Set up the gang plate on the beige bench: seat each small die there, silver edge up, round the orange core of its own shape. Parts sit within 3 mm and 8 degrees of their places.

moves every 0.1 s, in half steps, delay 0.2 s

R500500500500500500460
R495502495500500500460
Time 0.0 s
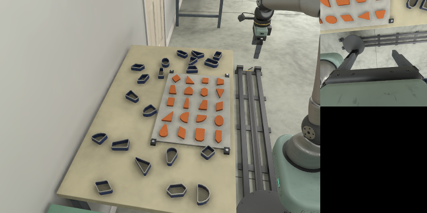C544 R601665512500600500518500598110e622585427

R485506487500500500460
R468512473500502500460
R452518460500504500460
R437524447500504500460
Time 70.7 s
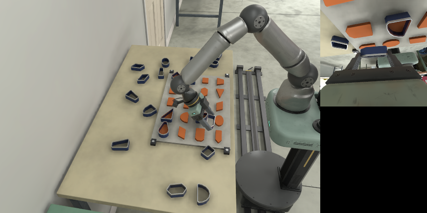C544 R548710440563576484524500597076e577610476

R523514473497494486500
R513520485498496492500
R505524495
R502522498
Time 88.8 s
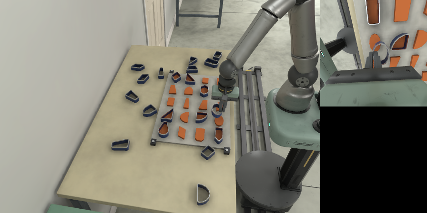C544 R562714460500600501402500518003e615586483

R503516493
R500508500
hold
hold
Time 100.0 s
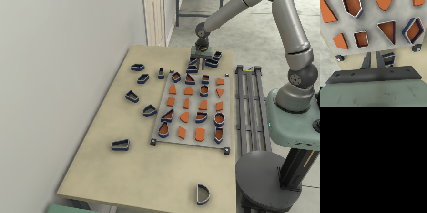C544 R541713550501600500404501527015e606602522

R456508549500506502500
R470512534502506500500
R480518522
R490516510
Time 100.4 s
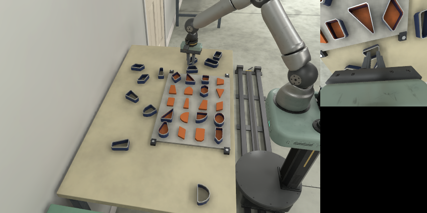C544 R531714563500600500405500532015e600610529

R499510504500500502500
hold
hold
hold
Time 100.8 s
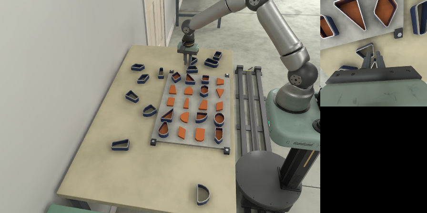C544 R529717565500600500406500533015e598612530

R500520500
R500538500
R500538500
R500524500
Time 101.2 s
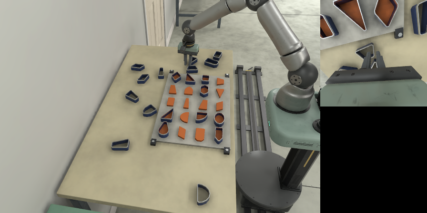C544 R529719565500600500406500533015e598613530

R500514500
hold
hold
R500498500500500500485
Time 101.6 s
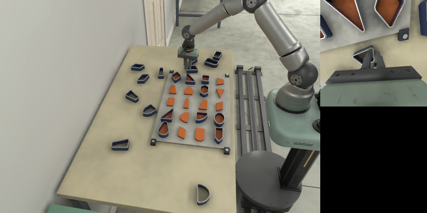C544 R529725565500600500406500533015e596615532

hold
hold
hold
R500496500
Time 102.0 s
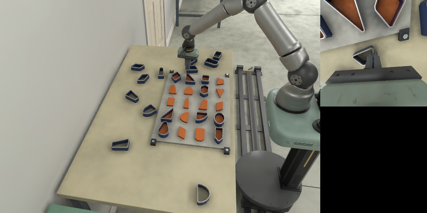C544 R529725565500600500406500533001e596615532

R500482500
R502466500
R507454497500508500500
R513450493500516500500
R520456488500526500500
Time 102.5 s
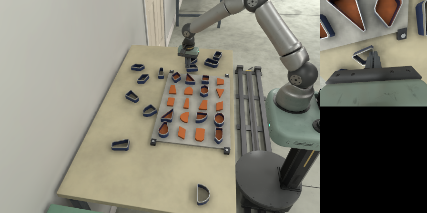C544 R529721565500600500406500533001e597613531

R526470485500534500500
R530484484500538498500
R529494482500540498500
R531500482500538500500
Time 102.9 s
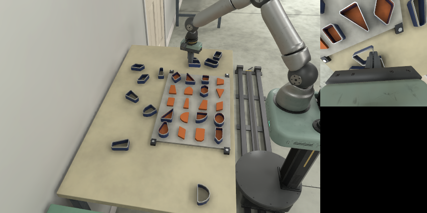C544 R534711562500600500416500554001e602605524

R531500482500536500500
R533500483500538500500
R533500479498538500500
R533498481500538500500
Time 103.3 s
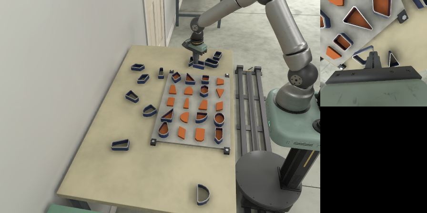C544 R540711559500600501432500573001e604602521

R533498479500538498500
R533500479500538498500
R535500479500538500500
R535500479500538500500
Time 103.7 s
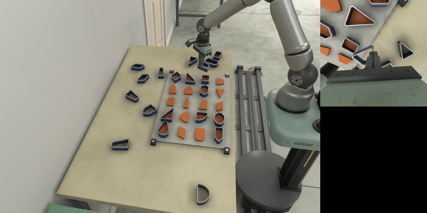C544 R548711553500600500460500592001e608596514

R534498477500538500500
R535500479500538500500
R536500477500536500500
R536500477498538500500
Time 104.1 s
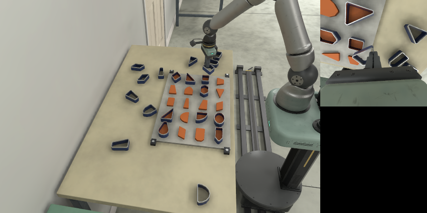C544 R555711549500600500485500599001e611593510

R536498475498538498500
R536498475500538498500
R534500475500538500500
R536508475500538500500
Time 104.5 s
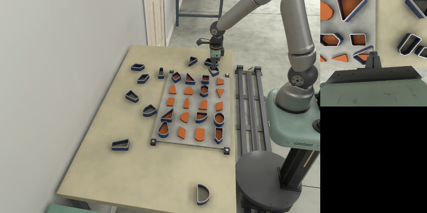C544 R563711544500600500514500599001e615590505

R534516475500536500500
R524522479500526500500
R516524487500518500500
R507518495
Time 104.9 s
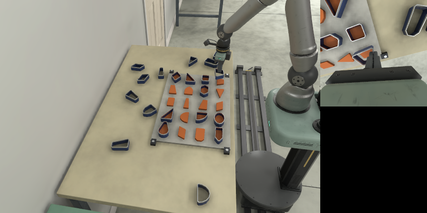C544 R571713539500600500542500591001e618588500

R502510498
R500506500
R500502500
hold
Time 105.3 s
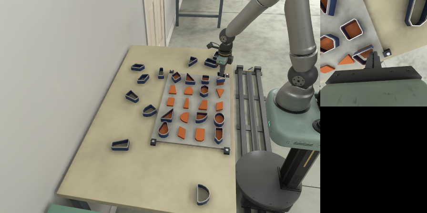C544 R573717537500600500550500587001e617588501

hold
R500508500
R500516500
R500518500
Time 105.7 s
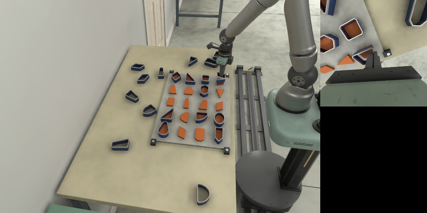C544 R573718537500600500549500587001e617588501

R500516500
R500514500
R500510500
R500504500
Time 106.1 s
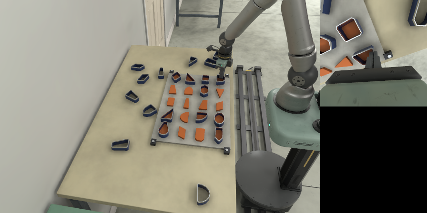C544 R573722537500600500549500587001e614590503

hold
hold
R500502500500502500514
hold
hold
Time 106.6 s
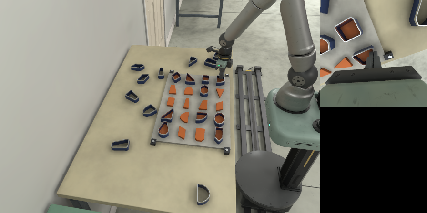C544 R573722537500600500550500587015e614590503

hold
R500488500
R500468500
R501456506
R499460518
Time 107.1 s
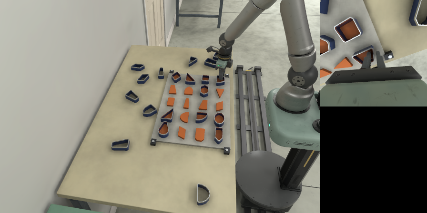C544 R573720537500600500550500587015e616589502

R501472536500498498500
R501488557
R502498573500498500500
R503500587
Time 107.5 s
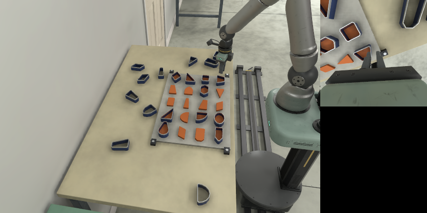C544 R573713541500600500549500587015e619588501

R504500593500498500500
R502502595500496500500
R502502593
R502500593500498502500
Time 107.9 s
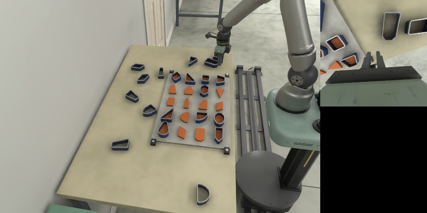C544 R574713562501600500548500588015e615593513

R503502587500496502500
R502506575
R501510559502498500500
R501516538
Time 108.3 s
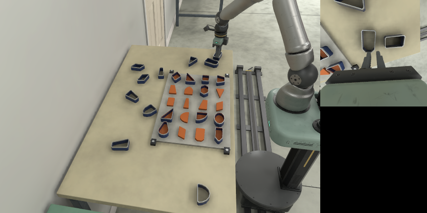C544 R574713580500600499546501589015e613598521

R500518520
R500512508
R500508502
hold
